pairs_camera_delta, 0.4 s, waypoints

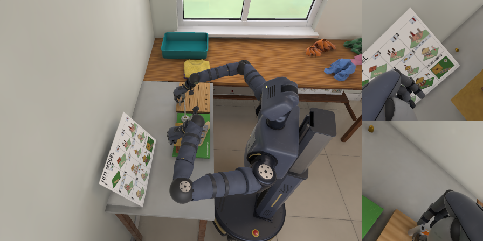R -10 -131 1584, 4 63 77, -100 -3 8, 3, tips 15 34 125, 16 59 126, 7 43 74, -10 41 66, -21 39 60. L -24 105 1187, 3 64 77, 98 14 -16, 27, tips 14 -17 124, 15 -76 126, 6 -43 74, -10 -40 66, -21 -40 59. Base. Camera 1187, -4 -64 -77

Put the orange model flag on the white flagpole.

R: position x=+0 y=-7 z=-9 grip=-2 thumb thumb_x=+1 thumb_y=+9 thumb_z=-3 index index_x=+2 index_y=-11 index_z=-4 middle middle_x=+0 middle_y=+0 middle_z=-4 ring ring_x=+0 ring_y=+0 ring_z=-3 little little_x=+1 little_y=+0 little_z=-3 | L: position x=+0 y=+0 z=+0 grip=+1 thumb thumb_x=+0 thumb_y=+1 thumb_z=+0 index index_x=+0 index_y=+0 index_z=+0 middle middle_x=+0 middle_y=+0 middle_z=+0 ring ring_x=+0 ring_y=+0 ring_z=+0 little little_x=+0 little_y=+0 little_z=+0 | base forward=+0 left=+0 turn_left=+0.0
